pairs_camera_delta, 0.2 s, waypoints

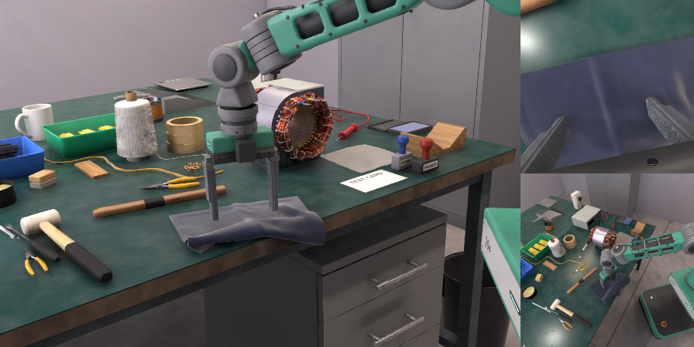R -30 63 1050, 5 94 33, 95 -14 27, 101. Camera 1194, -5 -94 -33

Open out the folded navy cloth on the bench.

position x=+0 y=+4 z=+1
